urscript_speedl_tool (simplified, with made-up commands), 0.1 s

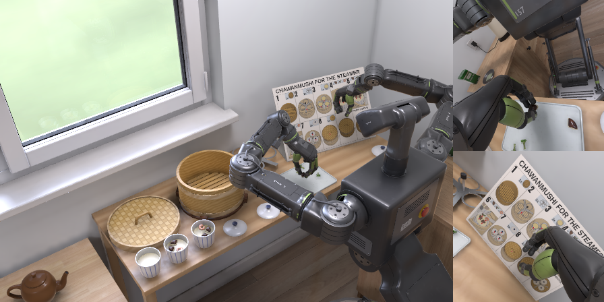R 403 1071 1658, 0 100 -1, -63 1 78, 21, tips 16 29 125, 23 65 125, 6 65 125, -10 40 66, -22 39 59. L 223 1160 1401, -1 100 0, -93 -1 36, 9, tips 15 -33 124, 24 -57 125, 7 -57 126, -10 -41 63, -21 -39 57. Base. Camera 1263, -3 60 80, 100 5 0

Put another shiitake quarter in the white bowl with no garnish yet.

right: speedl(in_tool([0.005, -0.001, -0.002, 0.00, 0.00, 0.00]), a=5)
right: rq_move(197)
right: set_thumb([0.000, 0.000, 0.000])
right: set_index([0.000, 0.000, 0.000])
right: set_middle([0.000, 0.000, 0.000])
right: set_ring([0.000, 0.000, 0.000])
right: set_little([0.000, 0.000, 0.000])
left: speedl(in_tool([0.186, 0.169, -0.040, -0.02, 0.01, -0.87]), a=5)
left: rq_move(255)
left: set_thumb([0.000, 0.000, 0.000])
left: set_index([0.000, 0.000, 0.000])
left: set_middle([0.000, 0.000, 0.000])
left: set_ring([0.000, 0.000, 0.000])
left: set_little([0.000, 0.000, 0.000])
set_base([0.000, 0.000, 0.00])
